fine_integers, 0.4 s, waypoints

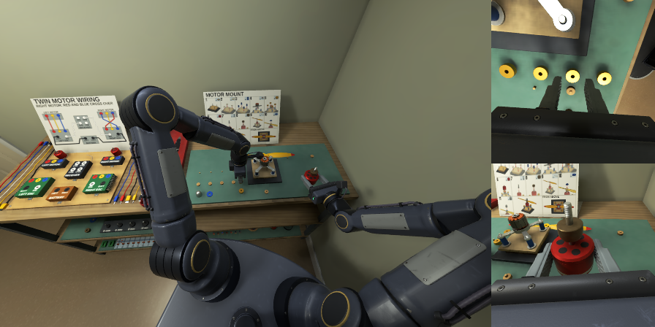R 504 -100 132, 78 57 -26, 59 -81 0, 57. L 442 200 60, 0 0 -100, -91 -41 0, 34. Base. Head 20 52. Camera 44 26 716, 58 21 -79, 35 -94 0
50388,-9960,13203,-21235,-6900,-16268,5733,44159,20020,6019,-26373,17010,-1,3448,0,0,0,3524,9015

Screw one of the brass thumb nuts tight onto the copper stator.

50400,-9966,13252,-21221,-6898,-16283,4739,44383,19909,2983,-26367,17007,2,3448,0,3,-1,3504,9012
